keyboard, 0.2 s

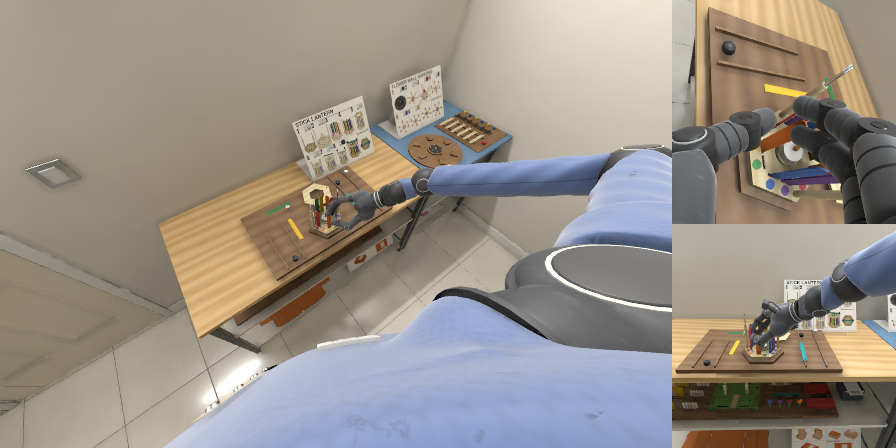R -13 741 545, -83 56 2, -31 -49 81, 14, tips 0 -19 176, 15 17 178, -15 17 178. Base. Head -20 55. Camera 898, 0 82 57, 100 0 0

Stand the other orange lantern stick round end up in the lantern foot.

> a3 r6 w2 i5 q10 l10 x1
